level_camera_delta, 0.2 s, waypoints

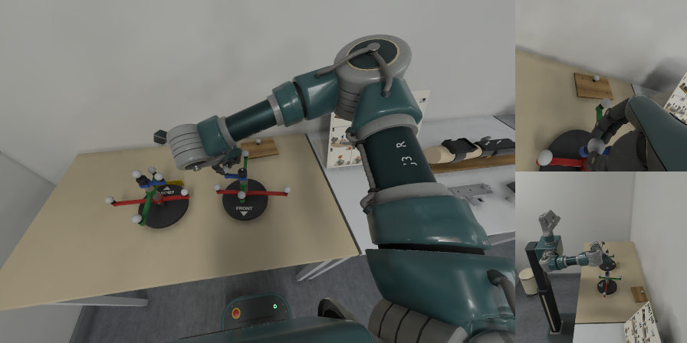R -104 432 351, -1 100 3, 40 -2 92, 15, tips 14 31 124, 23 61 125, 6 62 125, -10 43 56, -22 42 51. Base. Head -8 52. Camera 632, 0 79 61, 100 0 0

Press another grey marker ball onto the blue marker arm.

R500504500500500500485t503526490i498485494m500488495r500500500l500500500 B500500500 E500500
